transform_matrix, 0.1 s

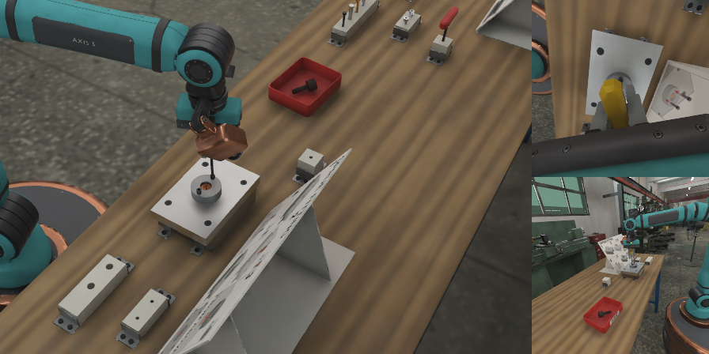R 451 366 152, 0 0 -100, 67 74 0, 17. Camera 1228 -81 1041, -55 41 -73, 58 81 2
matrix: -0.741 0.671 -0.001 0.451 0.671 0.741 0.004 0.366 0.004 0.003 -1.000 0.152; gripper: 0.017

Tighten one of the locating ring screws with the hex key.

matrix: -0.231 0.973 0.001 0.453 0.973 0.231 -0.005 0.367 -0.006 0.000 -1.000 0.150; gripper: 0.001
